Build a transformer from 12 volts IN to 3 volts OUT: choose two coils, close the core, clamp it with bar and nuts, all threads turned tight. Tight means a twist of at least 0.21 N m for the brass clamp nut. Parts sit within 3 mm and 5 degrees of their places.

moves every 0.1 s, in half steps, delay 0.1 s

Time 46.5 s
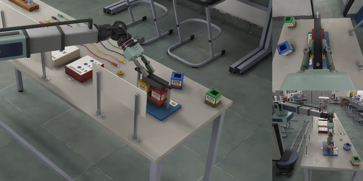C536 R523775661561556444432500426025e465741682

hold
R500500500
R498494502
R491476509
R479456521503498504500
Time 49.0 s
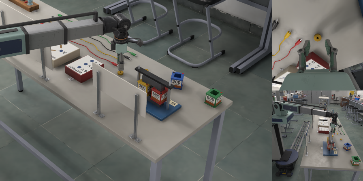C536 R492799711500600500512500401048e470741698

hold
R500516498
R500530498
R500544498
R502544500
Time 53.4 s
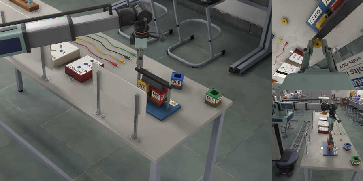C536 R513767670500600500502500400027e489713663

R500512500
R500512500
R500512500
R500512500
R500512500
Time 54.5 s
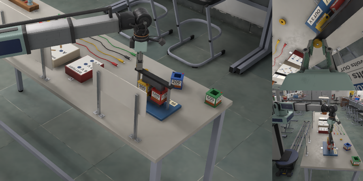C536 R513772670500600500502500400027e489717663

R502504500500632500500
R502504500498642500500
R502504500498644500500
R502504500500646500500
R502504500500646500500
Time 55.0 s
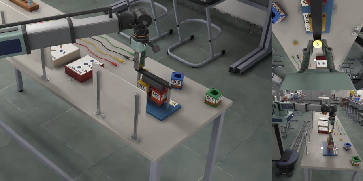C536 R513772670500600500425500434027e489717663

R502504500500646500500
R502504500500644500500
R502504500500644502500
R502504500500646502500
R502504500500646502500
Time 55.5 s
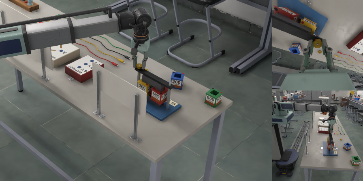C536 R513772670500600500407500536027e489717663

R502504500500646502500
R502504500500646502500
R502504500500646500500
R500504500500646500500
R502504500500646500500
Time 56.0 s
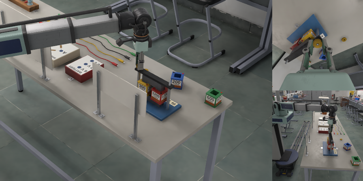C536 R513772670500600500489500599027e489717663

R502504500500644500500
R502504500500644500500
R502504500500646500500
R502504500500646500500
R502504500500646500500
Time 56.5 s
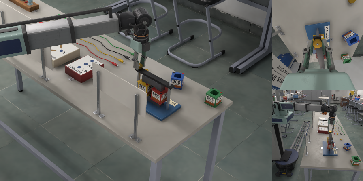C536 R513772670500600500583500556027e489717663

R500504500500646500500
R500504500500646500500
R502504500500644500500
R502504500500640500500
R502504500500612500500
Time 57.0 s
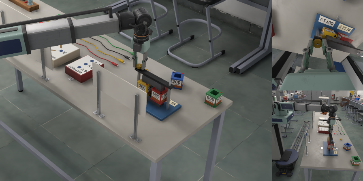C536 R513772670500600500588500452027e489717663

R502504500500578500511
R502504500500542500500
R502504500500520500500
hold
R498498500500494500500
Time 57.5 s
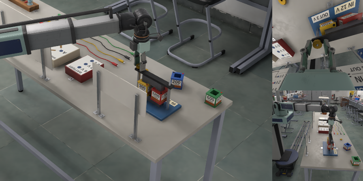C536 R513772670500600500549500413038e490717663

R498498500500450500500
R500498500500404500500
R500498500500370500500
R500500500500358500500
R500500500500352500500
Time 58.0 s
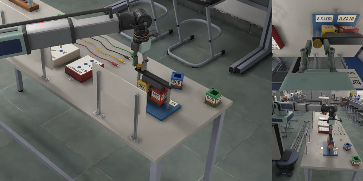C536 R513772670500600500575500434038e489717663

R500500500500352500500
R500500500500352500500
R500500500502354500500
R500500500502352500500
R500500500500352500500
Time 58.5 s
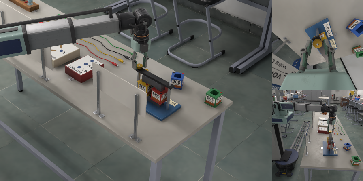C536 R513772670500600500592500538038e489717663

R500500500500352500500
R500500500500354500500
R500500500500354500500
R500500500500352500500
R500500500500352500500
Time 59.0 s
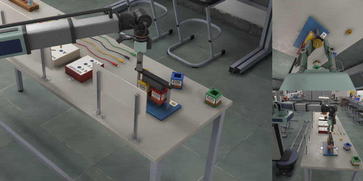C536 R513772670500600500495500600038e489717663

R500500500500352500500
R500500500500354500500
R500500500500354500500
R500500500500352500500
R500500500500352500500
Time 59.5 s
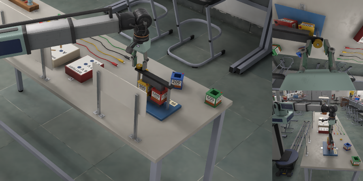C536 R513772670500600500408500540038e489717663

R500500500500352500500
R500500500500352500500
R500500500500352500500
R500500500500358500500
R500500500502388500500
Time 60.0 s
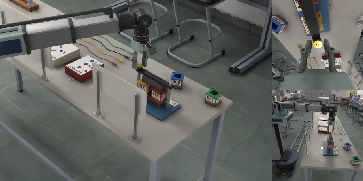C536 R513772670500600500424500435038e489717663

R500500500502422500462
R500500500500458500500
hold
hold
hold
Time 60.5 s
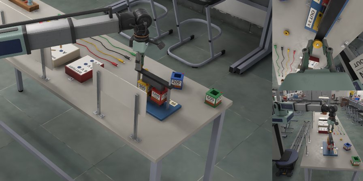C536 R513772670500600500472500404028e489717663

hold
hold
hold
R500500500500550500500
R500500500500600500500
R500500500500636500500
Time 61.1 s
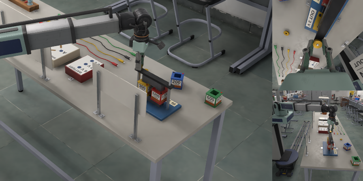C536 R513772670500600500465500406026e489717663

R500500500500644500500
R500500500500646500500
R500500500500648500500
R500500500500648500500
R500500502500648500500
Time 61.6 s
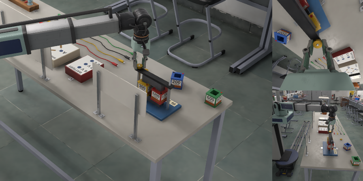C536 R513772670500600500404500474026e489717663

R502500502500648500500
R502500502500648500500
R502500502500646500500
R502500500500646500500
R502500500500648500500
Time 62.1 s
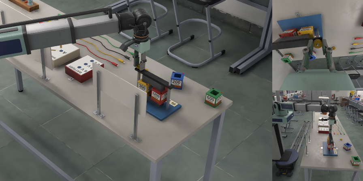C536 R513772670500600500443500582026e489717663

R502500500500648500500
R502500500500648500500
R502500500500648500500
R502500500500648500500
R502500500500648500500
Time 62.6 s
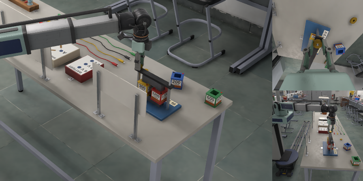C536 R513772670500600500549500587026e489717663

R502500500500648500500
R502500500500648500500
R502500500500648500500
R502500498500648500500
R502500498500646500500
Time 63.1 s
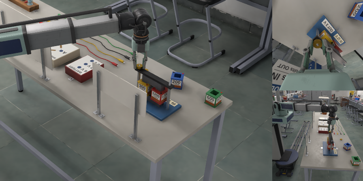C536 R513772670500600500600500494026e489717663

R500500498500642500500
R500500500500614500500
R500500500500578500511
R500500500500542500500
hold
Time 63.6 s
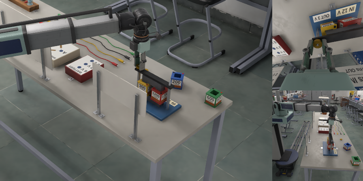C536 R513772670500600500554500416026e489717663

hold
R500500500500492500500
R500500500500450500500
R500500500500404500500
R500500500500370500500
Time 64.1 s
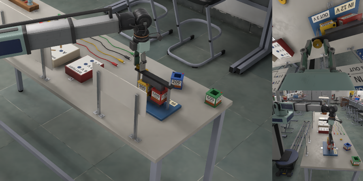C536 R513772670500600500555500416038e489717663

R500500500500356500500
R500500500500354500500
R500500500500352500500
R500500500500352500500
R500500500500352500500
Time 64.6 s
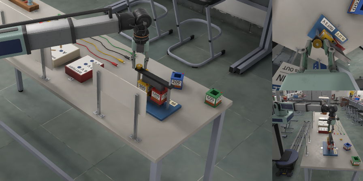C536 R513772670500600500600500505038e489717663

R500500500500354502500
R500500500500354502500
R500500500500352500500
R500500500500352500500
R500500500500352500500
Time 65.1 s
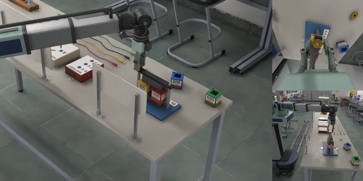C536 R513772670500600500539500592038e489717663

R500500500500354500500
R500500500500354500500
R500500500500352500500
R500500500500352500500
R500500500500352500500
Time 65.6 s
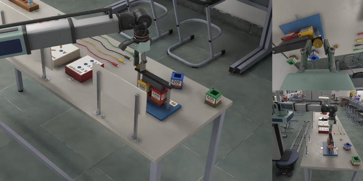C536 R513772670500600500435500576038e489717663

R500500500500352500500
R500500500500352500500
R500500500500354500500
R500500500500354500500
R500500500500354500500
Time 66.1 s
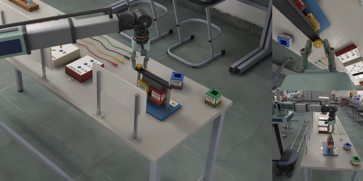C536 R513772670500600500403500474038e489717663

R500500500500358500500
R500500500500386500500
R500500500500422500462
R500500500500458500500
hold
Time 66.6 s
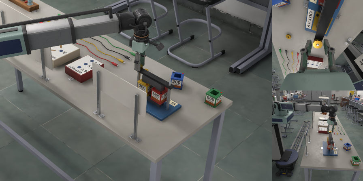C536 R513772670500600500464500407037e489717663

hold
hold
hold
R500500500500550500500
R500500500500598500500
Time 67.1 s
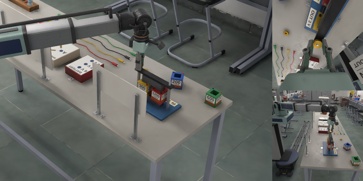C536 R513772670500600500470500405026e489717663

R500500500500634500500
R500500500500644500500
R500500500500648500500
R500500500500648500500
R500500500500648500500
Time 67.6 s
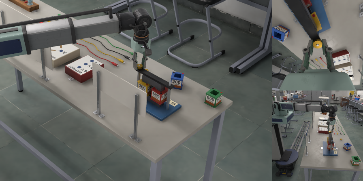C536 R513772670500600500403500474026e489718663

R500500502500646500500
R500500502500646500500
R502500502500648500500
R502500500500648500500
R502500500500648500500
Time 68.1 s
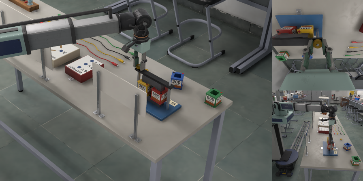C536 R513773670500600500434500575026e489718663

R502500500500648500500
R502500500500648500500
R502500500500648500500
R502500500500646500500
R502500500500646500500
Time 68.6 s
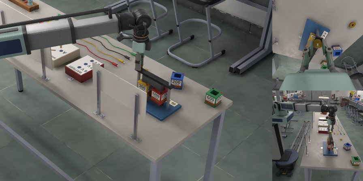C536 R513773670500600500539500592026e489718663

R502500500500648500500
R502500500500648502500
R502500500500648502500
R502500500500648502500
R502500498500648500500
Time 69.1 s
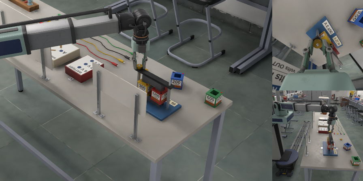C536 R513773670500600500600500506026e489718663

R502500498500646500500
R500500498500642502500
R500498500500614502500
R500498500500578500511
R500498500500542500500
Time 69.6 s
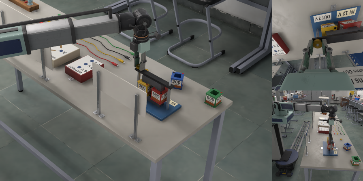C536 R513773670500600500558500419026e489718663

hold
hold
R500500500500492502500
R500502500500450502500
R500502500500404500500
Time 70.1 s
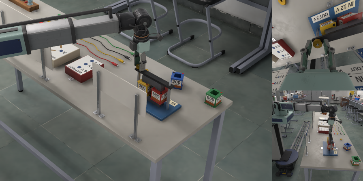C536 R513772670500600500549500413038e489717663

R500500500500370500500
R500500500500356500500
R500500500500352500500
R500500500500352500500
R500500500500354500500
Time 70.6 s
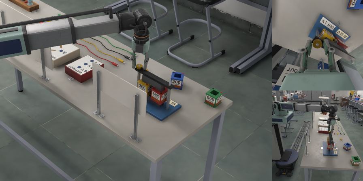C536 R513773670500600500600500495037e489718663

R500500500500354500500
R500500500500352500500
R500500500500352500500
R500500500500352500500
R500500500500354500500
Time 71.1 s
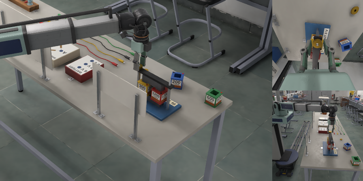C536 R513773670500600500549500587037e489718663

R500500500500354500500
R500500500500352500500
R500500500500352500500
R500500500500352500500
R500500500500352500500
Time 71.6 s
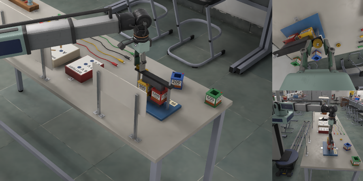C536 R513773670500600500443500582037e489718663

R500500500500352500500
R500500500500354500500
R500500500500354500500
R500500500500354500500
R500500500500352500500
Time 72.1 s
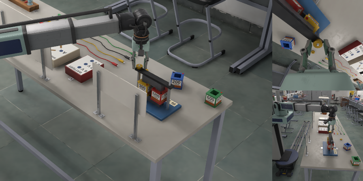C536 R513773670500600500401500485037e489718663

R500500500500352500500
R500500500500358500500
R500500500500386500500
R500500500500422500462
R500500500500458500500
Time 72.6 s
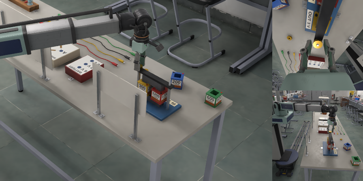C536 R513773670500600500455500411037e490718663

hold
hold
hold
hold
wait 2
R500500500500550500500
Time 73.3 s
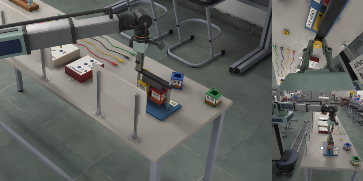C536 R513773670499600500472500404026e490718663

R500500500500600500500
R500500500500634500500
R500500500500644500500
R500500500500646500500
R500500500500648500500
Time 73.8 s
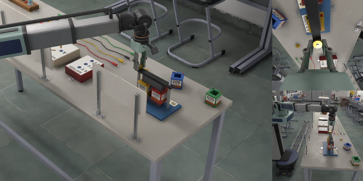C536 R513773670500600500418500443026e489718663

R500500502498648500500
R500500502498648500500
R500500502500648500500
R502500502500648500500
R502500500500648500500
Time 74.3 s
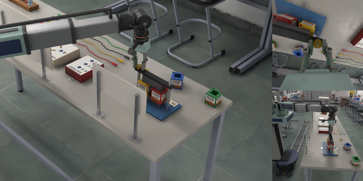C536 R513773670500600500413500549026e489718663

R502500500500648500500
R502500500500648500500
R502500500500648500500
R502500500500646500500
R502500500500646500500
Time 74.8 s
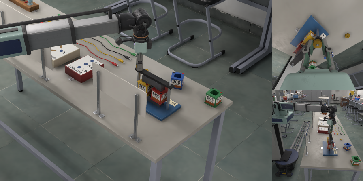C536 R513773670500600500495500600026e489718663

R502500500500648500500
R502500500500648500500
R502500500500648500500
R502500500500648500500
R502500500500648500500
